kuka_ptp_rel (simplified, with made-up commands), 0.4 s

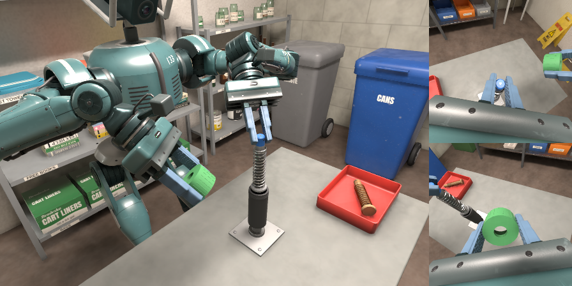R joints 87 63 -70 116 -98 64 -160, 515 -196 245, 58 40 -71, 57 -82 1, 57. L joints 90 23 -70 104 -119 73 43, 527 -36 274, 60 -45 -66, -61 -79 -1, 17. Torso joints 330. Base. Camera 805 -431 537, -63 60 -50, 71 70 -4

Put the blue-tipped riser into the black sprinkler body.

R: GRIP(47.0)
L: PTP_REL {A1 -0.88, A2 0.34, A3 -0.71, A4 0.70, A5 -1.05, A6 -0.70, A7 0.54}
L: GRIP(0.0)
